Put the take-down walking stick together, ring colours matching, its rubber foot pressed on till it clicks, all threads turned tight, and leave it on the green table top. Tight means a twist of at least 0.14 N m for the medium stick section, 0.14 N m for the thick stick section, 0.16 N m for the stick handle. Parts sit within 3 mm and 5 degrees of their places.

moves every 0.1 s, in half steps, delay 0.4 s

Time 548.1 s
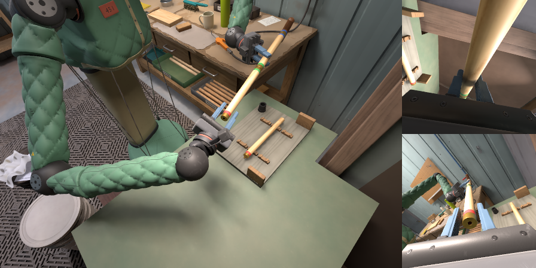C553 R507615361552501585580535451036e356644325 L549617422549500413501400500026e547554577

R498498502440500401500
R498496502440498401500
R498498502438498401500
R498498502438498401500
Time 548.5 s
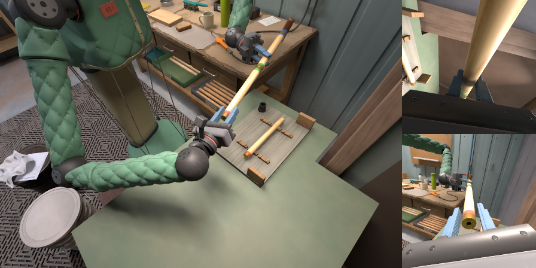C553 R507615361552501585576454454036e361656336 L549617422549500413501400500026e547554577

R498496502440498401500
R498496500442498403500
R498498500440500403500
R498496500438500401500
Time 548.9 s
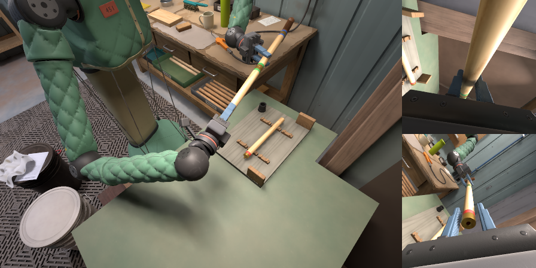C553 R507616362552501585521403488036e367664346 L549617422549500413501400500026e547554577

R498496502440498403500
R498498500440498403500
R496498500440498403500
R496498500440498401500
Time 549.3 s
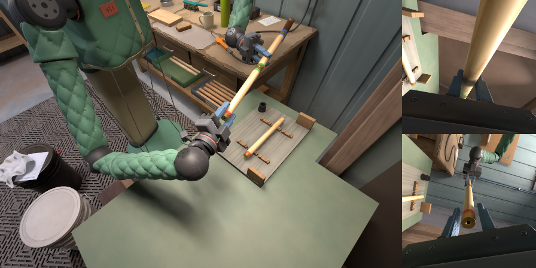C553 R507616362553501585453417530036e373671356 L549617422549500413501400500026e547554577

R496496500440498401500
R498498500440500401500
R498496500440500403500
R498498500440498401500
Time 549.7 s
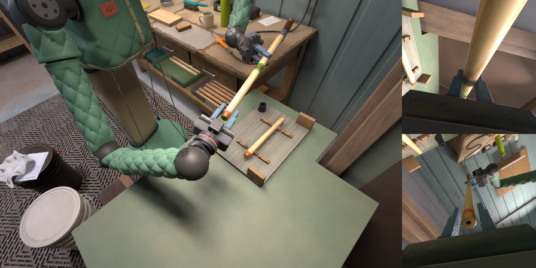C553 R507615362552502585416485552036e378674364 L549617422549500413501400500026e547554577

R496496500440498401500
R496498500440498401500
R498498500444500409500
R498496498465500443500
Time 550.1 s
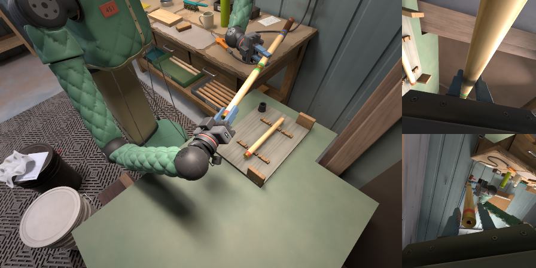C553 R508615362553501585434563540036e383677371 L549617422549500413501400500026e547554577

R496496500485500476500
hold
R496498500500500500464
hold
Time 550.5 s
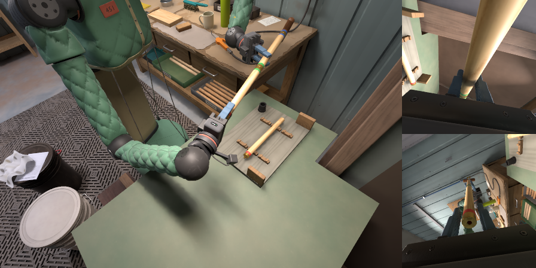C553 R508616362553501585491599504036e388678376 L549617422549500413501400500026e547554577

hold
hold
R498498498504500506500
R498496498525500539500
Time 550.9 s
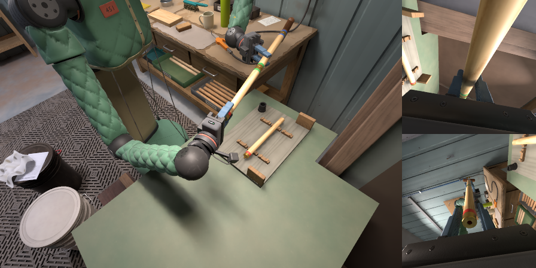C553 R507615362553501585495600501026e388678376 L549617422549500413501400500026e547554576

R498496498548502575500
R496496500560502595500e489492476
R496498500562502599500
R496498500562502599500
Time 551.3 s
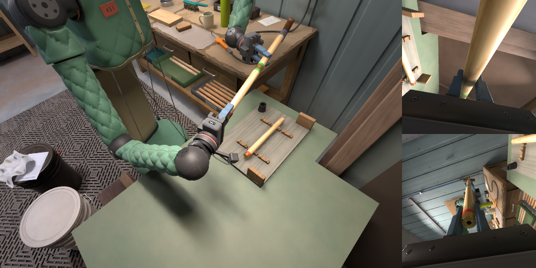C553 R508616362552501585491600504023e388678376 L549617422549500413501400500026e547554577

R496498500560500597500
R498496498558500597500
R498498498560500599500
R496498500560500599500e485486468
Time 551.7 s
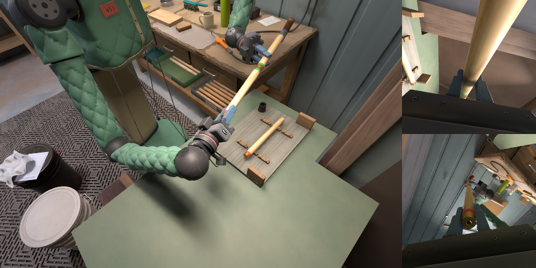C553 R508615362553501585433562541023e385677372 L549617422549500413501400500026e547554577

R496498500560500599500
R496496500560500599500
R496498500560500599500
R496498500560500597500
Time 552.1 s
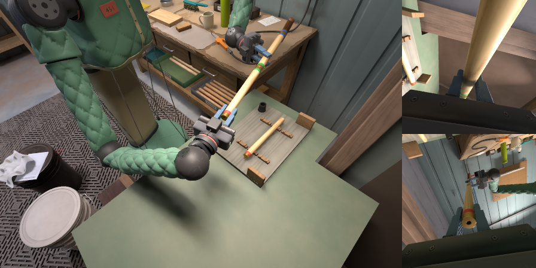C553 R508615362553501585416484552023e379675365 L549617422549500413501400500026e547554577

R496498500560500599500
R496496500558500597500
R496496500560500597500
R496496500562500599500
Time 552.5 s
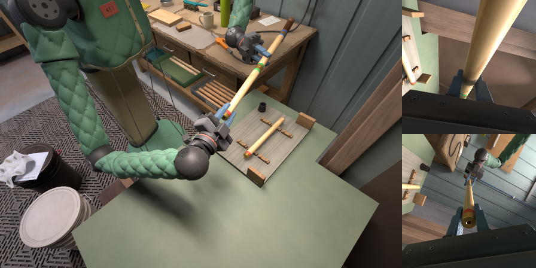C553 R508615362553501585455416529023e374672358 L549617422549500413501400500026e547554577

R496498500560500597500
R498496500562500599500
R498498500562500599500
R496496500562500599500
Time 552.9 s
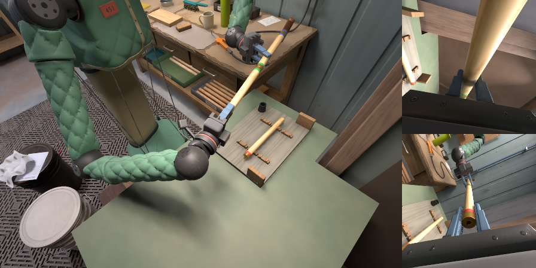C553 R508615362553501585522403487023e368666348 L549617422549500413501400500026e547554577

R496496500560500597500
R496496500560500597500
R498498502560500601500
R498498502560500601500
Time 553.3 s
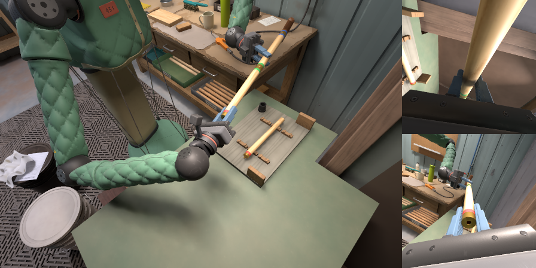C553 R508616362553501585576455453023e362658339 L549617422549500413501400500026e547554577

R496498502558500597500
R496496502558500597500
R496496500554500593500e499436454
R498498500535498559500
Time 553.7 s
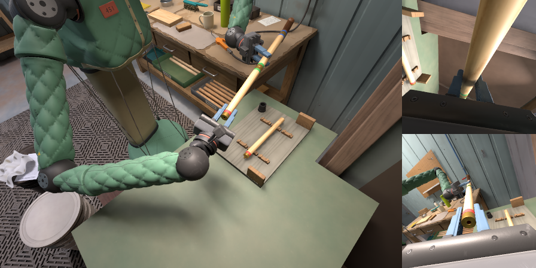C553 R508615362553500585579536451023e357648329 L549617422549500413501400501026e547554577

hold
hold
hold
R496496502
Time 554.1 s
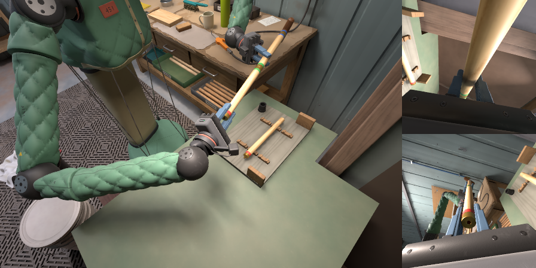C553 R508615362553501585534591478023e353636319 L548617421549500413501400500026e547554577

hold
R496496504e512496496
R498496504
hold
hold
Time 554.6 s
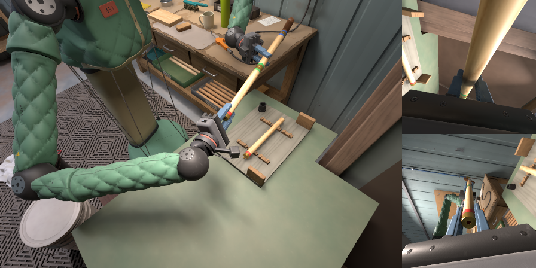C553 R508616362553501585531593480023e353634318 L548617421549500413501400500026e547554576

hold
R496496502500498500513
hold
hold
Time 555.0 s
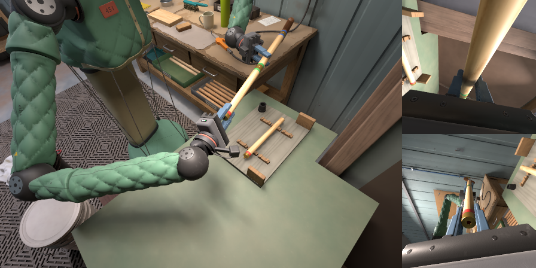C553 R508615362553501585531593480023e353633317 L549617422549500413501400500026e547554577

hold
R500496502488500478500
R500496502463500441500
R498498504446498413500
R498498502440498403500
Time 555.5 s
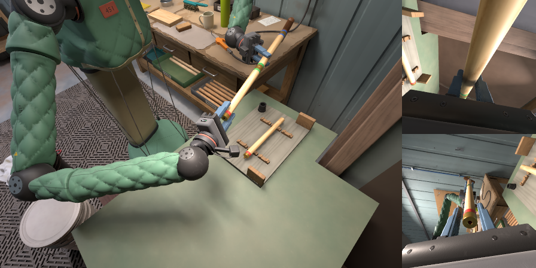C553 R507615362552501585531593480036e353633317 L548617421549500413501400500026e547554577

R498498502440498401500
R498498502440500401500
R498498502440500399500
R498496502440498403500
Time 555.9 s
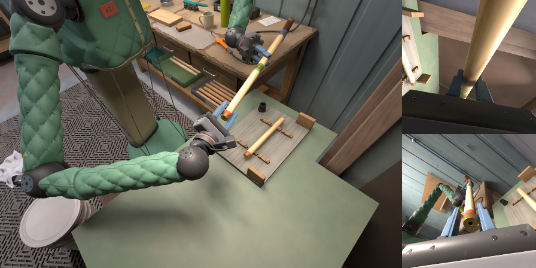C553 R507615362552501585566562459036e355639321 L549617421549500413501400500026e547554577

R498496502440498403500
R498496502440498403500
R498498502440498401500
R498496502440498401500
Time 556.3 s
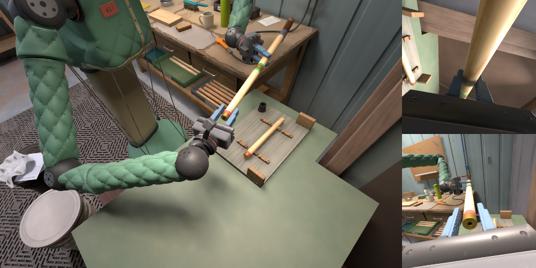C553 R507615362553501585584482448036e358652332 L549617422549500413501400500026e547554577

R498498502440500403500
R498498502438500399500
R498496500440498401500
R498496500440498403500
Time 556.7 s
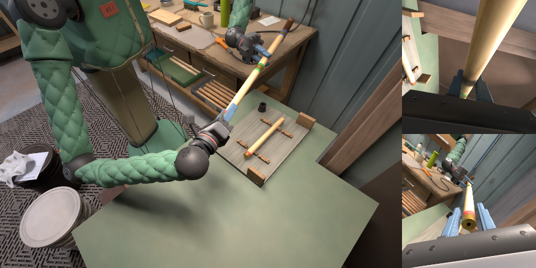C553 R507615362552501585547416472036e364661342 L549617422549500413501400500026e547554577

R498498502440498403500
R498498502440498403500
R498496500440498403500
R498496500440498401500
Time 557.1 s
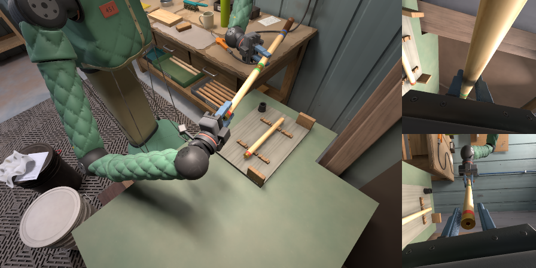C553 R507615362552501585477404515036e370669352 L549617422549500413501400500026e547554577

R498496500440498401500
R498498500440500401500
R496498500440500403500
R496498500440500403500
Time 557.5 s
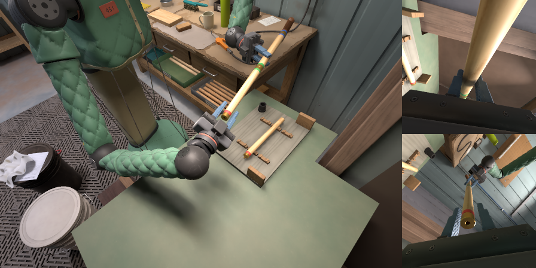C553 R508615362552501585424455547036e376673361 L549617422549500413501400500026e547554577

R496496500440498401500
R498498500440498403500
R498498500438498399500
R496498500440498401500
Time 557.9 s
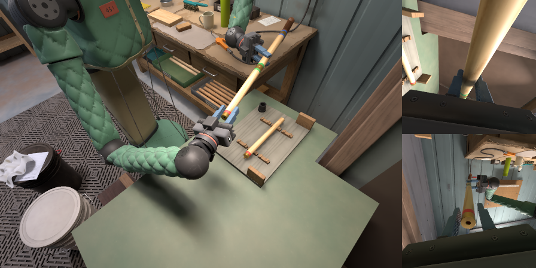C553 R508615362553501585421537548036e382676368 L549617422549500413501400500026e547554577

R496496500454500425500
R496496498477500460500
hold
hold
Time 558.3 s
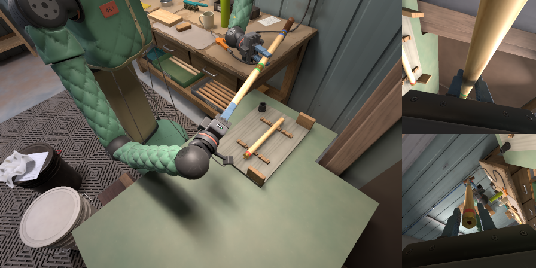C553 R508615362552501585470594517036e386678374 L549617422549500413501400500026e547554577

R498498500500500500464
hold
hold
hold
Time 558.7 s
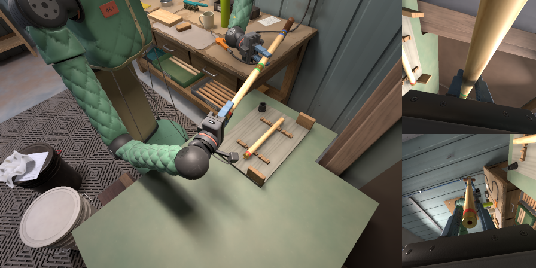C553 R508615362552501585495600502036e388679376 L549617422549500413501400500026e547554577

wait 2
R496496498512500522500
R496496498535502559500
R496496500554502587500e492492478
R496498500560502597500
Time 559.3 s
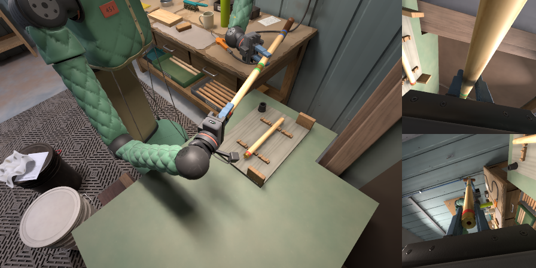C553 R508615362552501585495600502023e388679376 L549617422549500413501400500026e547554577

R498498500560500599500
R498498498560500597500
R496498498560500597500
R496498500560500597500
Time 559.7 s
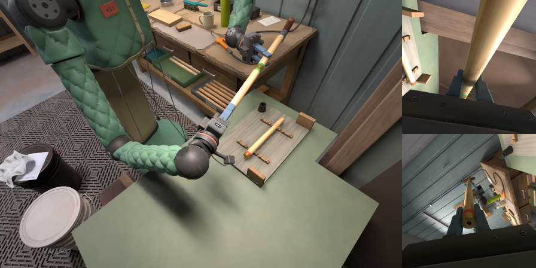C553 R508615362553501585461589523023e386678374 L549617422549500413501400500026e547554577

R496496500558500597500
R496496500558500597500e487482466
R496498500560500599500
R496498500560500597500
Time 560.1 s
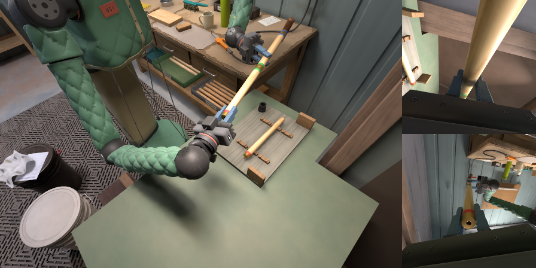C553 R508615362553501585418525551023e381676368 L549617422549500413501400500026e547554577

R496498500560500599500
R496498500560500597500
R496498500560500597500
R496496500560498597500
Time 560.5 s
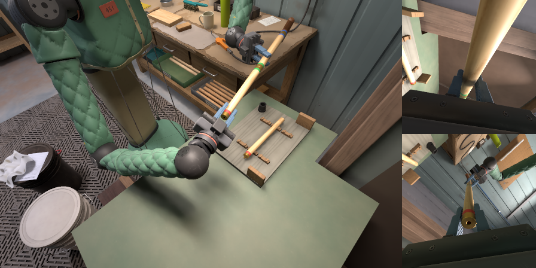C553 R508615362553501585429445545023e376673361 L549617422549500413501400500026e547554577

R496496500560498597500
R496496500560500597500
R496496500560500597500
R496496500562500599500
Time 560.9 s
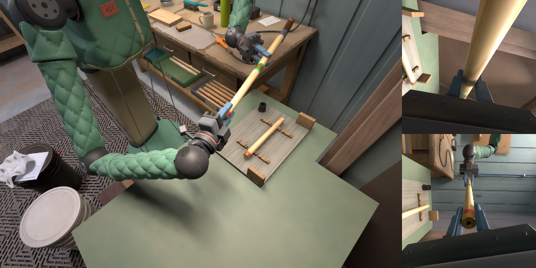C553 R508615362553501585488401509023e370668352 L549617422548500413501400500026e547554577

R496498500560500597500
R498498500560500597500
R498496500560500597500
R496496500558500597500
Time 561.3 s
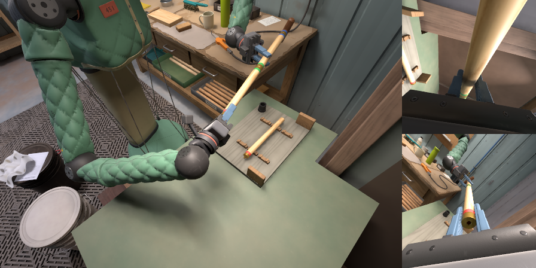C553 R508615362553501585554422467023e364661342 L549617422548500413501400501026e547554577

R496496502558500599500
R496498502558500597500
R498498502560500601500
R498496502558498597500
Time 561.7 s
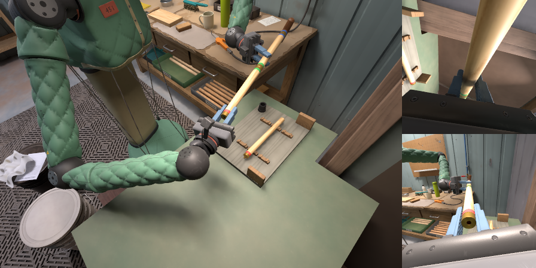C553 R508615362553500585585495447023e359653333 L549617422549500413501400501026e547554577

R496496500548498577500e501442458
R496498500523500538500
hold
R498498502500498502500
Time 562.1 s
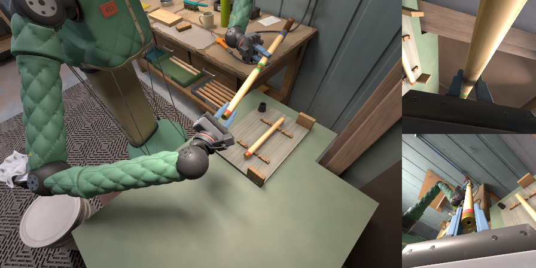C553 R508615362553500585560571462023e355641323 L549617422549500413501400500026e547554577

R498496502
hold
R496496502498498500513
hold
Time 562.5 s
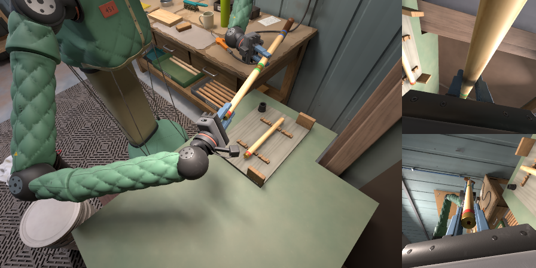C553 R508615362553500585531593480023e353633317 L548617421549500413501400500026e547554576

hold
R498498500
hold
hold
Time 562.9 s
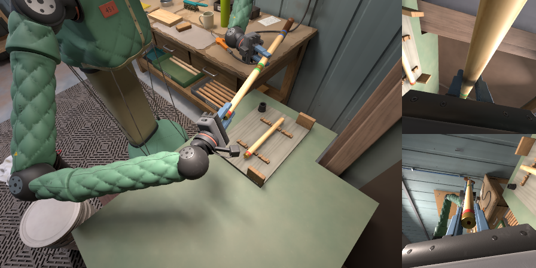C553 R508615362553501585530593480023e353633317 L548617421549500413501400501026e547554577

R498496502488500478500
R498496504465500439500
R498498504446500413500
R498498502440498405500
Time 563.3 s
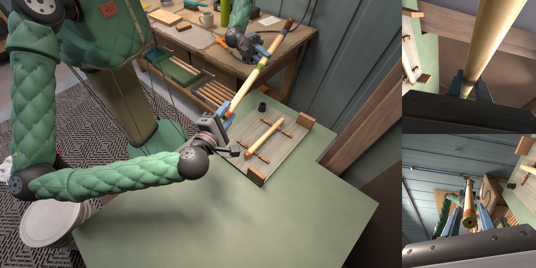C553 R508615362552501585530593480036e353633317 L549617421549500413501400500026e547554577

R498496502440498403500
R500498502442498401500
R500498502442498401500
R498496502440500403500
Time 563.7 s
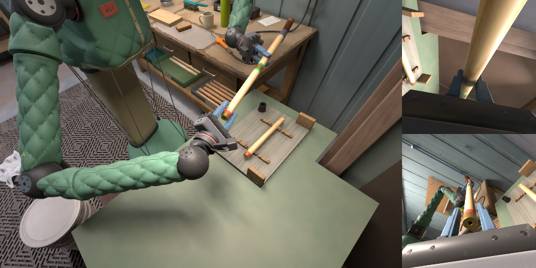C553 R508615362553501585561569461036e354639321 L549617421549500413501400500026e547554577

R498498502440500403500
R498496502440498403500
R498496502440498403500
R498496502440498401500
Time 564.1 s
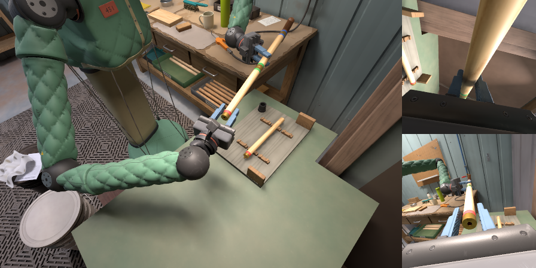C553 R508615362552501585585493448036e359652332 L549617422549500413501400500026e547554577

R498498502440498401500
R498498502440498401500
R498498500440500401500
R498496500440500401500
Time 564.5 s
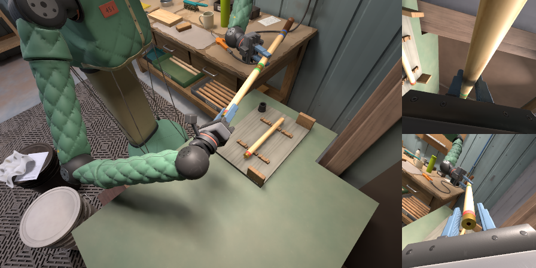C553 R508615362552501585553421468036e364661342 L549617422549500413501400500026e547554577

R498496500438498401500
R498496502438498401500
R498498502440498401500
R498498500440498399500
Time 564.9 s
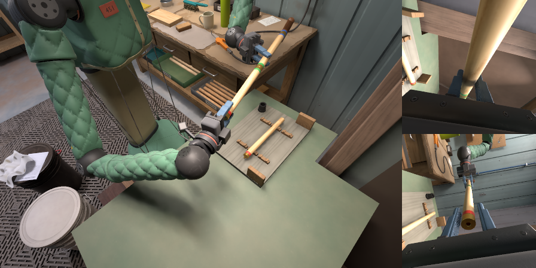C553 R508615362552501585487401509036e370668352 L549617422549500413501400500026e547554577

R496496500440500403500
R496498500438500401500
R496498500440498403500
R498496500440498403500
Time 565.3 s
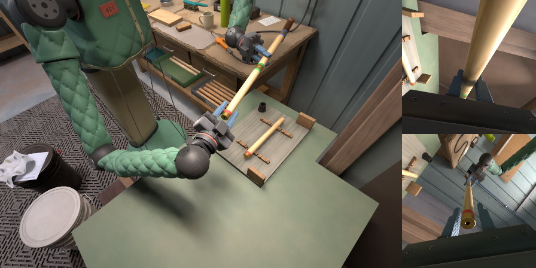C553 R508615363552501585428447545036e376673361 L549617422549500413501400500026e547554577

R498496500440500401500
R498498500442500403500
R496498500440498401500
R496496500440498403500
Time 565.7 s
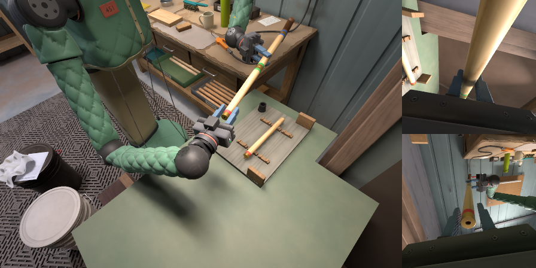C553 R508615363552501585418527550036e382676368 L549617422549500413501400500026e547554577

R498498500452500423500
R498498498475500461500
hold
R496496498
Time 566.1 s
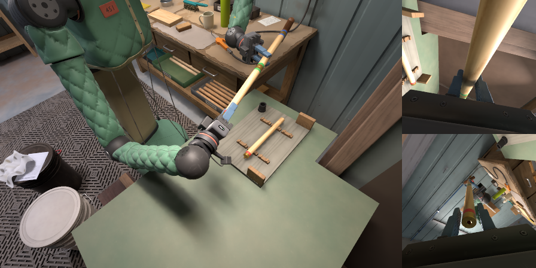C553 R508615363552501585462590523036e386678374 L549617422549500413501400500026e547554577

R496496500502500500464
hold
hold
hold
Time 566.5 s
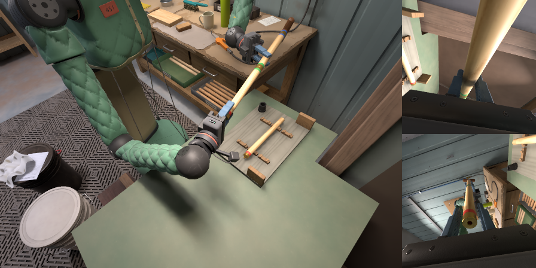C553 R508615362553502585495600501036e388678376 L549617422549500413501400500026e547554576

hold
hold
R496498498512500520500
R496498500535500557500
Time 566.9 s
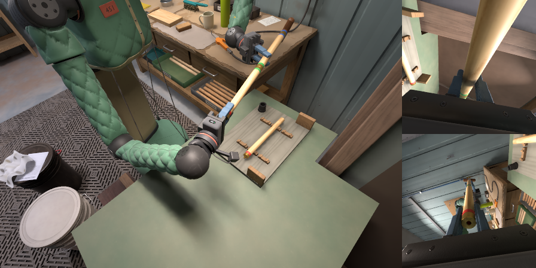C553 R508615363553501585495600502023e388678376 L549617422549500413501400501026e547554577

R496498500554500587500e494494478
R496496500560500597500
R498496500560500597500
R498496500560500597500
R496498498560500597500
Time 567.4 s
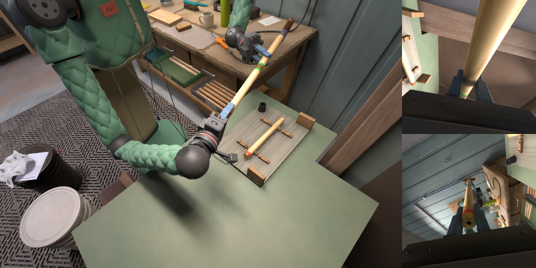C553 R508615363553501585476596513023e387678375 L549617422549500413501400500026e547554576

R496498500560500597500
R496498500560500597500
R496498500560500599500
R496498500558500597500
